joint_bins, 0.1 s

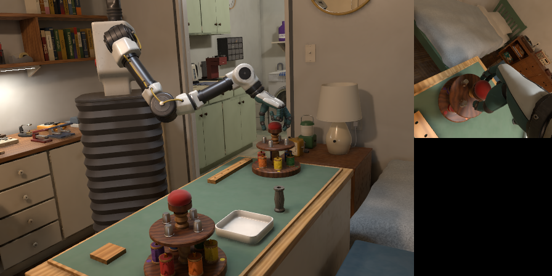R joints 24 28 89 16 -78 18, 550 -421 174, -1 -1 -100, 94 -34 -1, 58, tips 15 10 124, 24 83 125, 6 83 125, -10 40 66, -21 39 59. Torso joints 446. Base. Camera 115 -1718 479, 14 96 -24, 99 -16 -7

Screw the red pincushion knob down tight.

133 137 119 163 128 85 152 128 128 128 128 128 128 128 128 128 128 128 128 128 128 128 128 128 128 128
